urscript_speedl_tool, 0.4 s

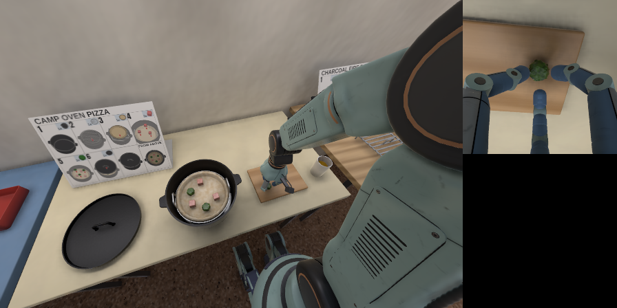R 151 571 291, 1 100 1, -99 0 13, 30, tips 0 -23 146, 20 12 147, -20 11 147. Base. Camera 620, 0 79 61, 100 0 0

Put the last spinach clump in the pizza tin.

speedl(in_tool([-0.001, -0.001, 0.051, 0.00, 0.00, 0.00]), a=5)
rq_move(238)
set_thumb([0.000, 0.014, 0.000])
set_index([-0.010, -0.007, 0.000])
set_middle([0.012, -0.007, 0.000])
set_base([0.000, 0.000, 0.000])
